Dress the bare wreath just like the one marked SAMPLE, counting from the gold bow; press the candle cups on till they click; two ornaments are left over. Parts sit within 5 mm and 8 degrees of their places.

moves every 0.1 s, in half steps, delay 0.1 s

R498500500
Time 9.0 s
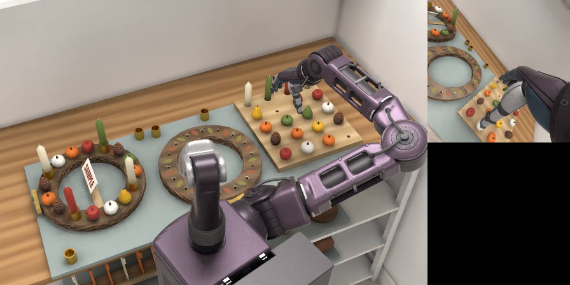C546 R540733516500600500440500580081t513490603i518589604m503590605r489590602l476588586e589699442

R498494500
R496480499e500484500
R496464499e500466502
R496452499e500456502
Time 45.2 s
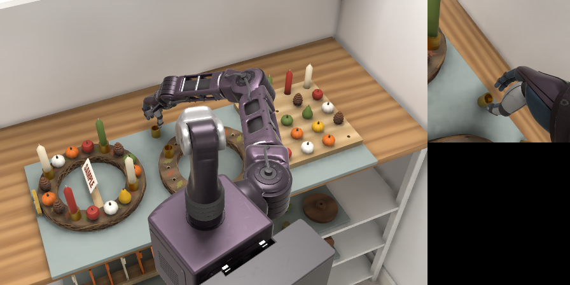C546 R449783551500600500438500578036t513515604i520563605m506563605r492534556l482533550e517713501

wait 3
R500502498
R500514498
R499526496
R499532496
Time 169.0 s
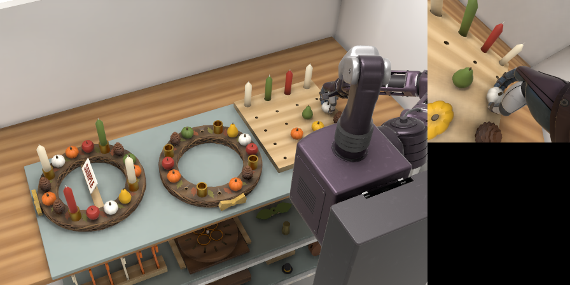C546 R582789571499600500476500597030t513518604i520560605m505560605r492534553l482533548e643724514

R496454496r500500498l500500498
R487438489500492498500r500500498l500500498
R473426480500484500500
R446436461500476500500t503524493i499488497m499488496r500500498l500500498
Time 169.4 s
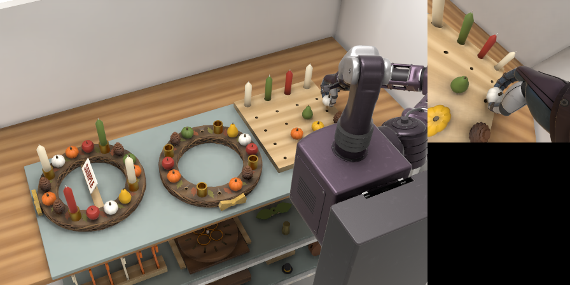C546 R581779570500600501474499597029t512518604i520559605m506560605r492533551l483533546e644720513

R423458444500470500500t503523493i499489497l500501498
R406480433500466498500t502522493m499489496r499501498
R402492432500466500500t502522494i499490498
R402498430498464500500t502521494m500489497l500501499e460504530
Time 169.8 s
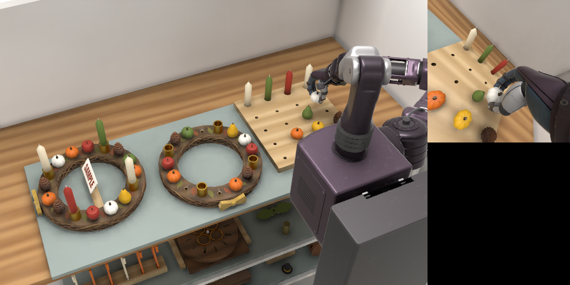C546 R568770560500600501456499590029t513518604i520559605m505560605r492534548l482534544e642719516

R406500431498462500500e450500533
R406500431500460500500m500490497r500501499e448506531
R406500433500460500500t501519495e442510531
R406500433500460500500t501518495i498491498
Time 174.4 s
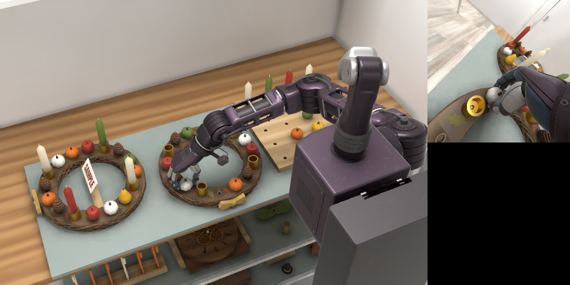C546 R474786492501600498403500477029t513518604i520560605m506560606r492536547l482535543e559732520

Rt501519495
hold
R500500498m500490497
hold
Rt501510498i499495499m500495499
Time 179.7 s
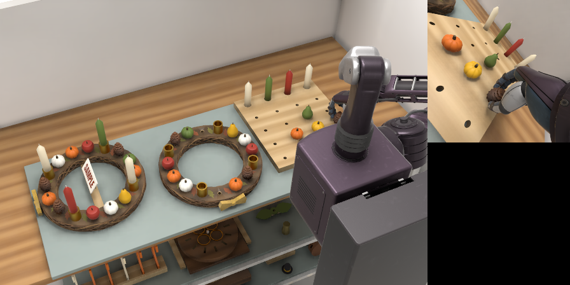C546 R589788557499600500438499578028t513518605i520560606m506560605r492534556l482533550e654719503

Rt502527491i499486496m499487496r500500497
Rl501500498
R498496498t503524491i498486496m500487495r500500498l501500498
R498488498t502517495i498490498m500491497r500500498
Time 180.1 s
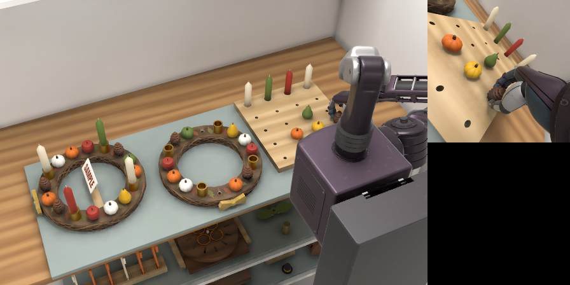C546 R589788557499600500438499578022t512523604i521558605m505558605r492533553l483533548e654719503

R498478498t502516495r500500498l500500498
R498466498r500500498l500500498
R498454498t501515496m500492498r500500498
R492436492t501514496i499491498m500493498r500500498l500500498
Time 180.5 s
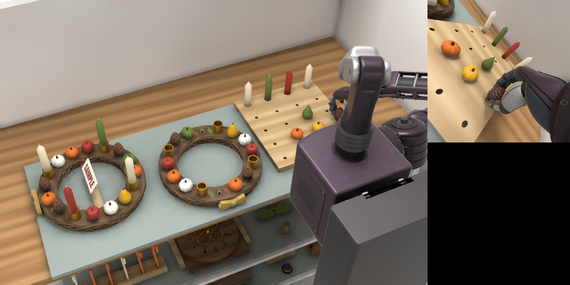C546 R589783557500600500438499578023t513523604i520558605m505558605r492533551l482533545e655717502

R479424485r500501498l500501498
R456428466t501514496i499492498m500494498
R433440452t501515496m500493498
R416462441t502517495i499491497m500492497r499501499l500501499
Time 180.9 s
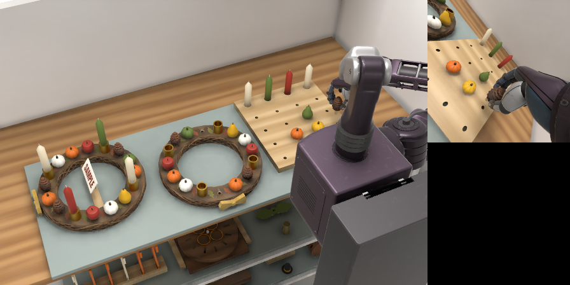C546 R583769552499600501438499578023t513522604i520558605m505558605r492534548l482534543e656715501

R410482435t502519494i499490497m500491497e461500546
R408496431e447504555
R408498433i498489497r500501499l500501500e437510560
R408500431t502520493
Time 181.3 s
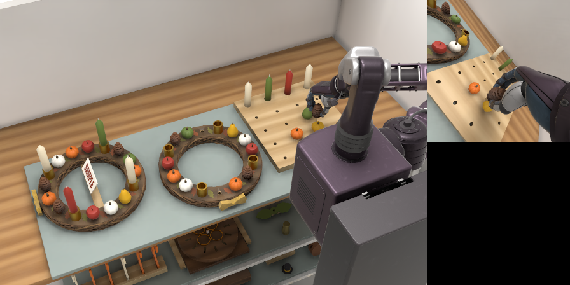C546 R565765539500600501438499578023t513522604i520557605m505557605r491535548l482535543e649715510

R408500433e414510565
R408500433e398494566
R406500431e380476565
R406500431e365454558
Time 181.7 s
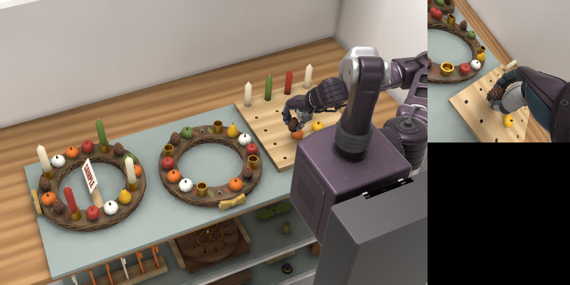C546 R547765525499600500438499578023t513522604i520558605m505558605r491536547l482535543e630717523

R408500431e348432543
R408498431e339418525
R410498433e342426505
R410500431e341434483
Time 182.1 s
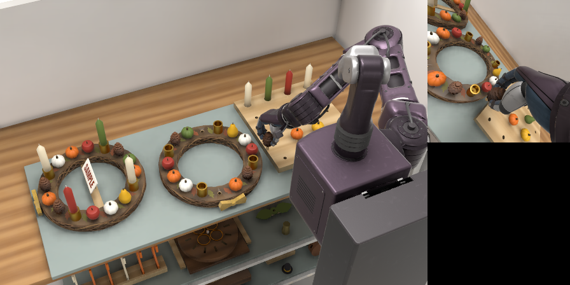C546 R528765511500600501438499578023t513522604i520558605m505558605r491536547l482535543e600704532

R410498431e348438465
R408500429e353436446
R410504431e373468445
R416520437e397522458
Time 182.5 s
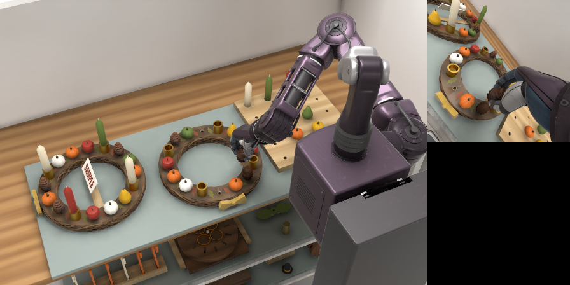C546 R510766497500600501438499578023t513522604i520558605m505558605r491536547l482535543e568691525

R429536446e418550467
R454546465e445552479
R477544481e467544486
R494536492e486534495
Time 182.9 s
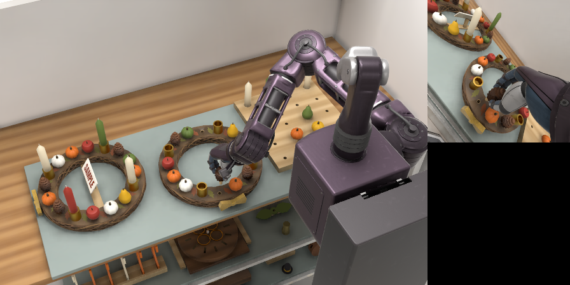C546 R498773488500600500438500578023t513522604i520558605m505558605r491536547l482535543e550697517

R498526498e494526498
R500512500
hold
hold
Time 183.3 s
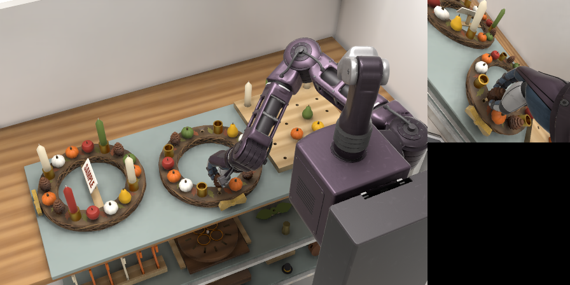C546 R497777487500600500438500578023t513522604i520558605m505558605r491536547l482535543e549703517

hold
hold
hold
R502500498
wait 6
R498508500
R498514500
R500516498
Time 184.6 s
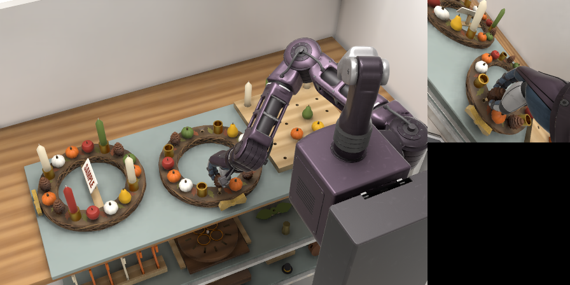C546 R497778487500600500438499578023t513522604i520558605m505558605r491536547l482535543e549703517

R500512498
R500510500
R500508500t501519494m500490496r500501500
R500506500
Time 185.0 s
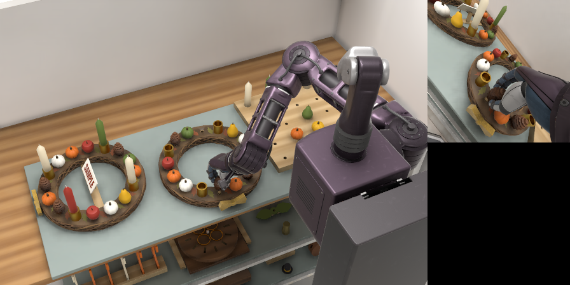C546 R497781487500600500438500578023t513522604i520558605m505558605r491536547l482535543e548705517

R500506498
Rt501513497i499493499m500494498
hold
Rt501513497i499493498
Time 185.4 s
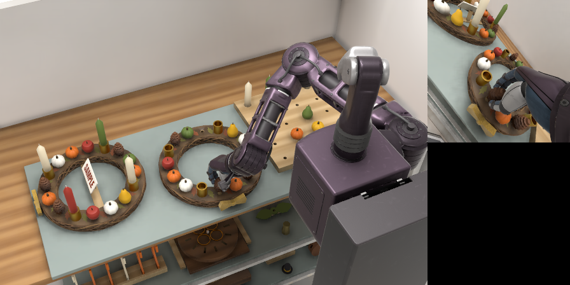C546 R497782487500600500438500578023t512522604i520558605m505557605r492536547l482535543e548706517

Rt501513497
Rt501512497
R500504500i499494499m500495498
R500512500t502513497m500494498e502520502
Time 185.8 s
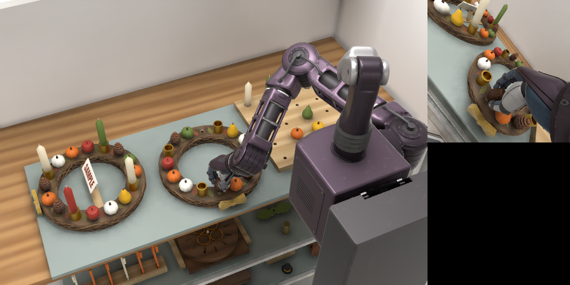C546 R497782487500600500438500578023t512521604i520557605m505557605r492536547l482535543e548706517

R500518498t502514496i499493498
R500516498
R500512500
Rt501514496
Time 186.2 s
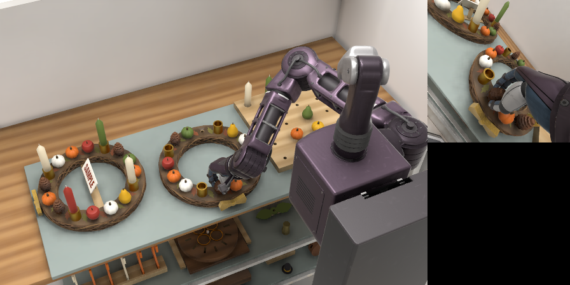C546 R497785488500600500438500578023t513522604i520557605m505558605r492536547l482535543e548709517

Rt501516495i499491498m500493497
R500500498t501517495m500492497
Rt502518495i498491498
Rt501513496i498493498m500494498
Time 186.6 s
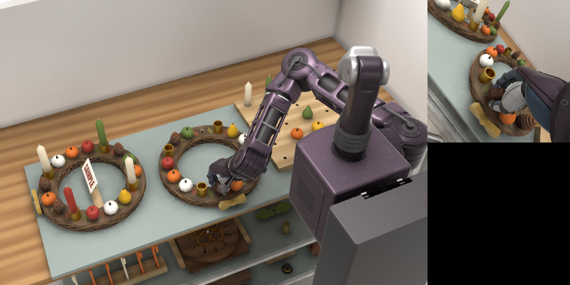C546 R497786488500600500438499578023t513522604i520557605m505557605r492536547l482535543e548710517

Rt500505499i500498499m500498499
Rt500499500i501501500m500501500
Rt500497500i501503500m500503500
Rt500495500i500505500m500505500
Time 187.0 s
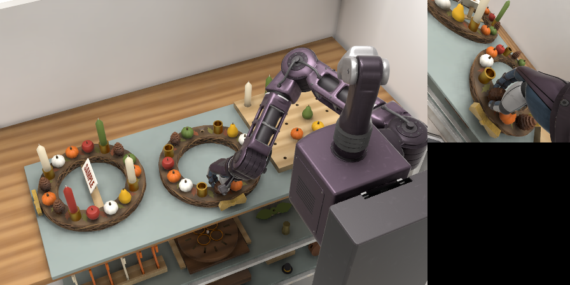C546 R497786488500600500438499578025t512521604i520558605m505558605r492536547l482535543e548710517

Rt500490500i499509500m500510500r500498502l500498502
Rt500492500i499507500m500507500r500499502l500499502
Rt500495500r500498505l500498505
Rt500499500i500501500l500499503
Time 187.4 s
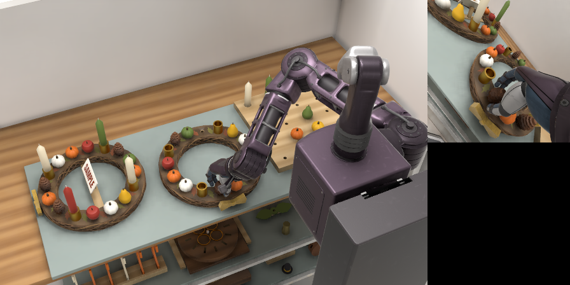C546 R497786488500600500438500578041t512512604i520566605m505567605r492535549l482534544e548710517

Rl501498503
R500496498r500500502l501499502
R500478498l501500501
R504460504r500500502l500500501
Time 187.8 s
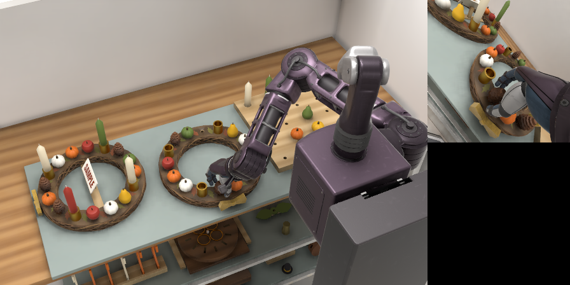C546 R497785487500600500438500578043t512511604i520567605m505567605r492534553l482532548e548710517

R527452524r500500502
R553456547l500500501e564444534
R574472566e576432532
R582488575e588442531
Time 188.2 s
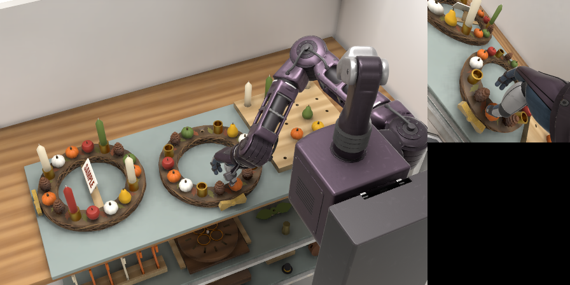C546 R502777492499600500438499578043t512511604i520567605m505567605r492534555l482532549e555702521

R585498577e604464534
R585500579e614480530
R587500579e626488525
R587500577e639510518
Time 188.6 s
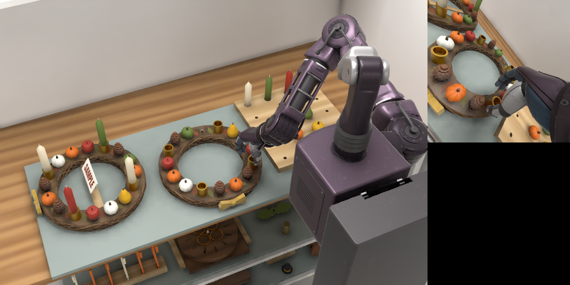C546 R519776509499600500438499578043t512511604i520567605m505567605r492534555l482532550e576693528

R587500577e655532509
R587500577e660544495
R585500577e655544479
R582504575e640546466
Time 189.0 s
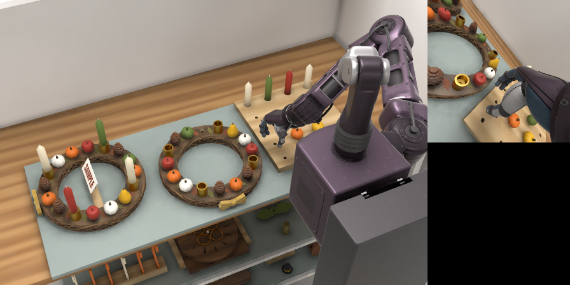C546 R537776525499600500438500578043t512511604i520567605m505567605r492534555l482532550e606698530

R576522572e612556462
R568540562e582554465
R542552540
R517552517e514542491
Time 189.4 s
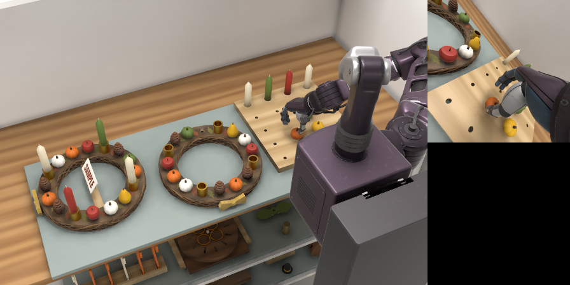C546 R553780541500600500438500578043t512511604i520567605m505567605r492534555l482532550e629708524

R502542502
R500526498
R498512498
hold
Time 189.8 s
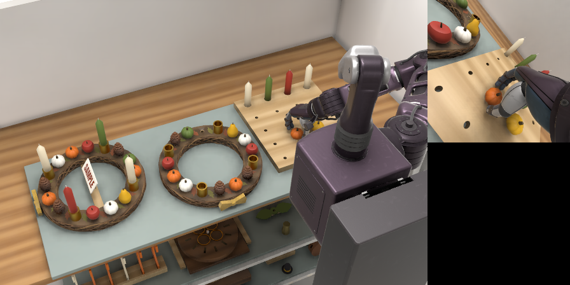C546 R555788543500600500438500578043t512511604i520567605m505567605r492534555l482532550e631714523

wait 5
R498498498
hold
hold
hold
Rt500505500i500495500m500491500
R500498496
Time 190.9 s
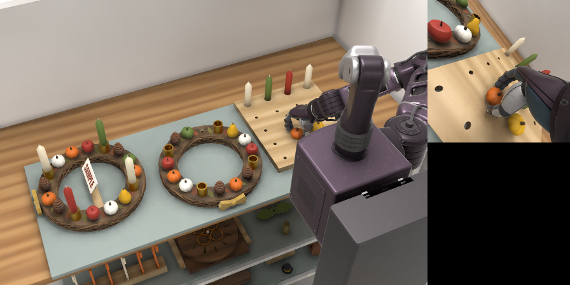C546 R555789543499600500438499578043t512511604i520567605m505567605r492534555l482532550e631715523

Rt500505500i500495500m500496500
Rt500504500i500495500m500497500
Rt500499500i500496500m500501500
Rt501505499i500498499m500497499
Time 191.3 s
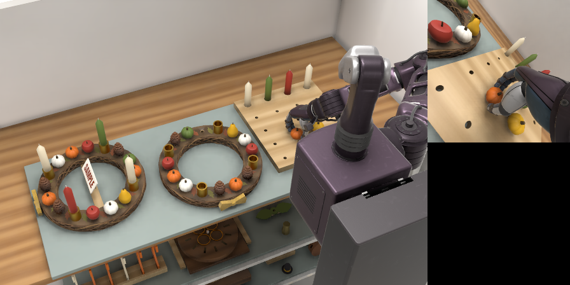C546 R555789543499600500438499578033t512515605i520561605m505561605r492534555l482532550e631715523

Rt501516497i499495499m500493498r500500498l500501499
Rt503526493i499490498m499489497l501500498
R498490498t502526492i499489497m499488496r500500497
R498478498t502526492i499486497m499486496l501501498
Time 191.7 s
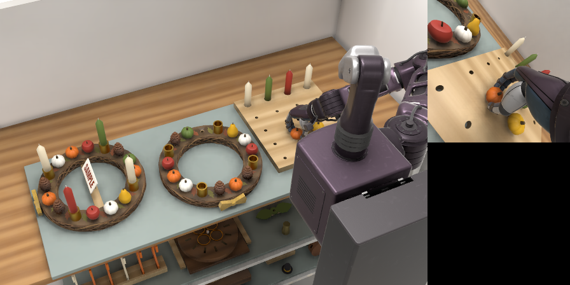C546 R555789543499600500438499578030t513518604i520560605m505560605r492534554l482533549e631715523

R498464498m500485495r500500498l501500498
R498454498r500500498
R488438499t502525492m500487495r500500498l500500498
R470430500t502522494i498489497m500489496r500500498l500500498
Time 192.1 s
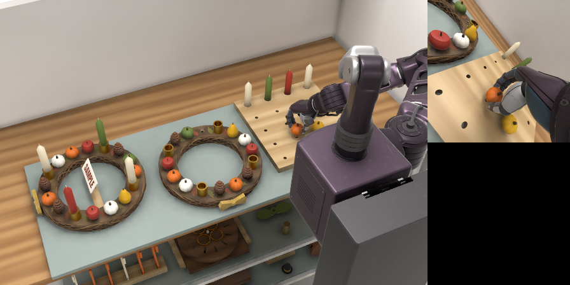C546 R555782543499600500438499578029t512518604i521559605m505559605r492534551l483533546e632711523

R438438504t502519495i498491498m500490497r500500498
R410456505t502517496i498492498m500491497r500500498l500501498
R394478506t502515496i499493498m500492497r500501498e396478538
R390490506t501514497e390486532
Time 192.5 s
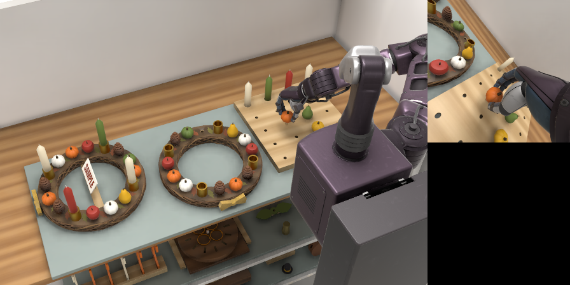C546 R544771543499600500438499578029t512518604i520559605m506559605r492534549l482533544e623705527

R390498506m500492498l500501499
R388498506t501519495i499491498m499491497r499501499
R388498506t502522494i498490498m499490497
R388498506m499489496
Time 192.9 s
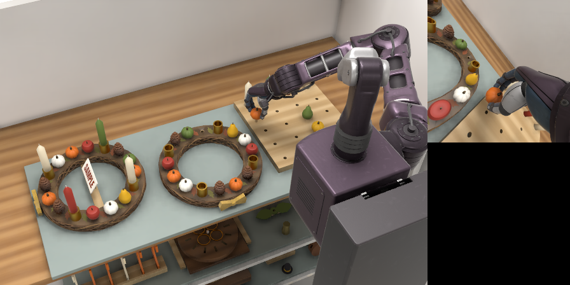C546 R522769545500600500438500578029t512517604i520559605m506559605r492535548l482535543e601703532

R390500506t502523494i498489498m500488496r500501499
R390502506i499489497
R394510506t502522494
R406520505t502521494i499490497m500489496
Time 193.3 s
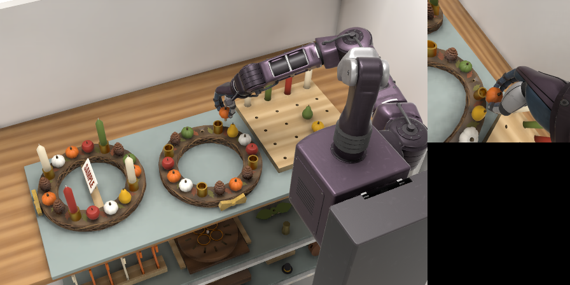C546 R499770546500600500438500578029t512518604i520559605m505559605r491536547l482535542e579706531

R434532502t502519495i499491498m500490497
R464536500i499492498
R488532501t502518496
R498524500m499491497
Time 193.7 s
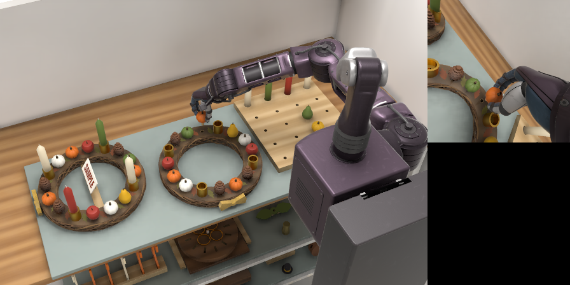C546 R485775547500600500438500578029t512517604i520559605m506559605r491536547l482535542e565711526

Rt501517496
hold
R500500498
hold
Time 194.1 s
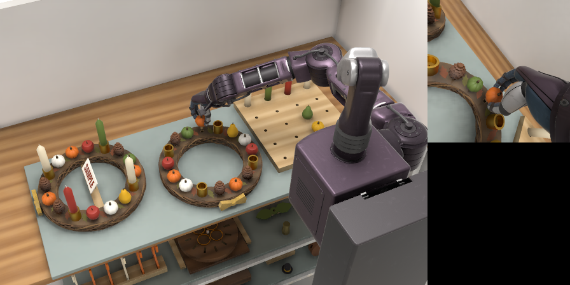C546 R484778547500600500438500578029t512517605i520559605m505559605r491536547l482535542e564713526

hold
hold
hold
R502498498
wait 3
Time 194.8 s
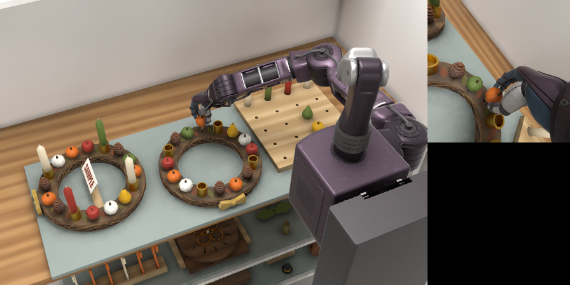C546 R485778547500600500438500578029t512517604i520559605m505559605r491536547l482535542e564713526

R500500496
hold
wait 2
R498506498502500498500
R498512496504500498500
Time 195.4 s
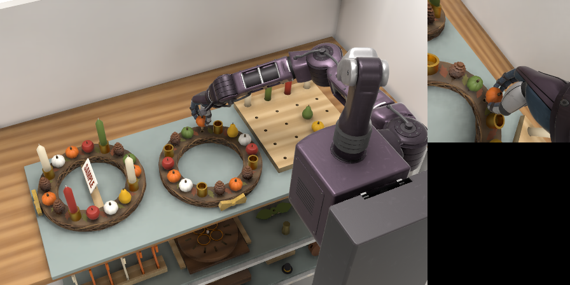C546 R485778547500600500438500578029t512517604i520559605m505559605r491536547l482535542e564713526

R498514496504500498500
R500510496
R500506500
R500504500
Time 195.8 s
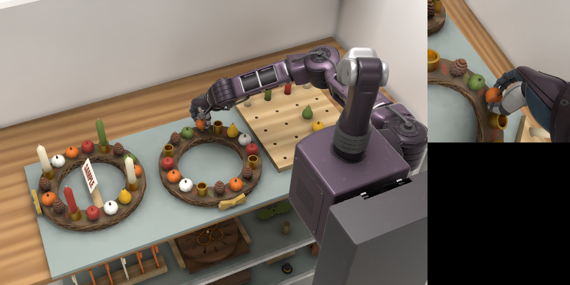C546 R484781547501600502438499578029t512517604i520559605m505559605r491536547l482535542e563715526

R500506500
R500506498
hold
hold
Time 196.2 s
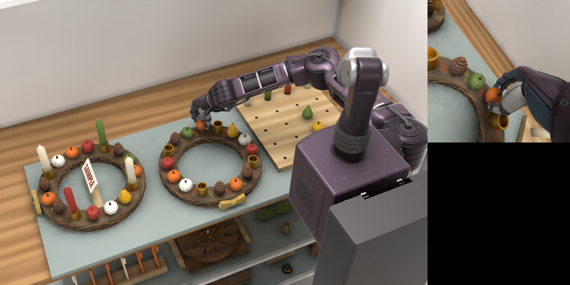C546 R485782547501600502438499578029t512517604i520559605m505559605r491536547l482535542e563716526

hold
R498508498
R498516498
R500518496
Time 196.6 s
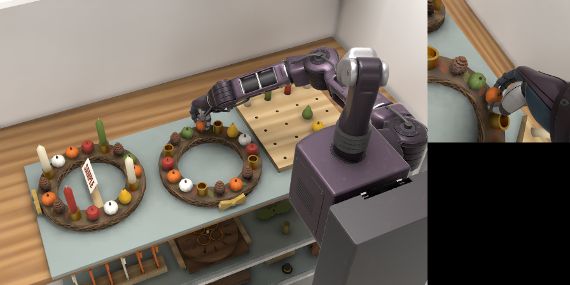C546 R484783547501600502438499578029t512517604i520559605m505559605r491536547l482535542e563716525

R500514496
hold
hold
R500500498
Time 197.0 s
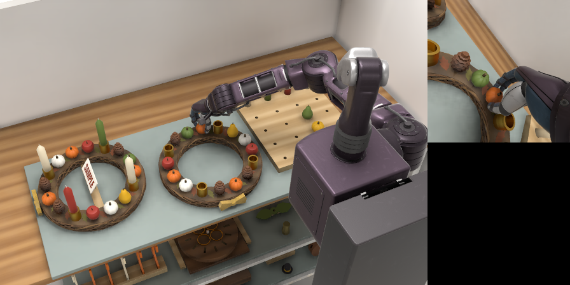C546 R484786547501600502438499578029t512517604i520559605m505559605r491536547l482535542e562718525

Rm500490496
hold
Rt501509498i499496499m500495498
Rt500501500i500501500m500500501
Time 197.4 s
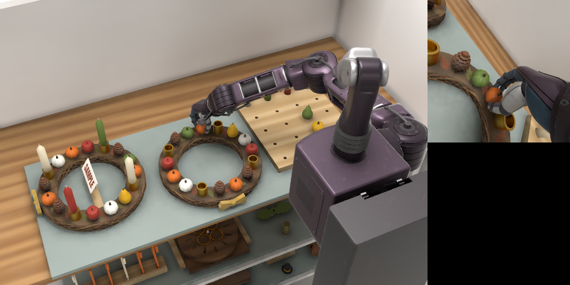C546 R484786547501600502438499578029t512517605i520559605m505559605r491536547l482535542e562718525

Rt500498500i500502500m500502500
Rt500496500i500504500m500504500
Rt500494500i500506500m500507500r500500501l500500501
Rt500496500m500507500r500498505l500499502
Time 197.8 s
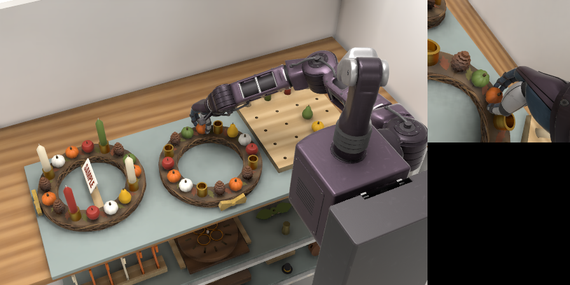C546 R484786547501600502438499578034t512515605i520562605m505561605r491536547l482535542e562718525

Rt500498500m500504500r500499504l500498505
Rr500498504l500499503
R500488496t500501500r500499504l500500502
R500470496r500499504l500500501
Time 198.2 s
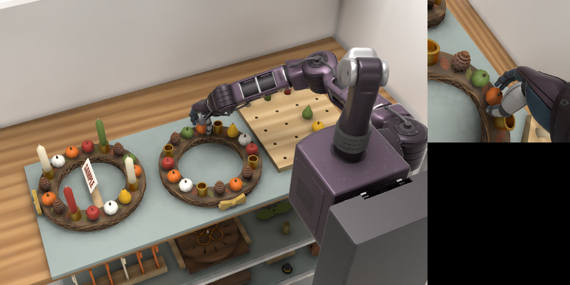C546 R484786547501600502438499578043t512511605i520566605m505567605r492534551l482533546e562718525

R506446502r500501503
R517422511r500500502l500500501
R535416524r500500501l501500501
R558428539l501500501
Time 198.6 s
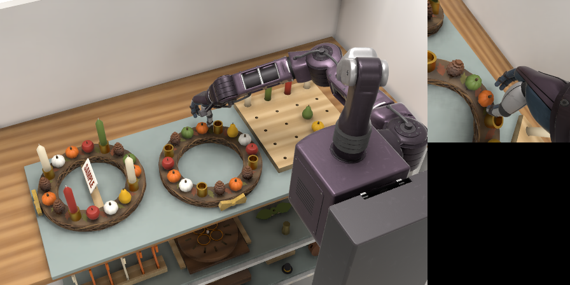C546 R486777548501600502438499578042t512512605i520567605m505567605r492534555l481533547e565712527

R575450552498500500500l500500501
R586470561l500500501
R590486563l500500502
R592494563
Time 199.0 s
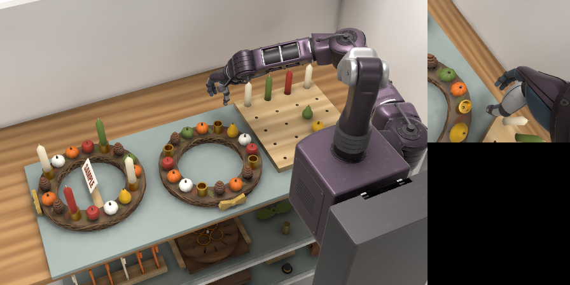C546 R500765559500600502438499578042t512512605i520567605m505567605r492534555l482533548e580705531

R590498563e574496504
R588500563498500500500e568498500
R588500563e560500499
R590502561
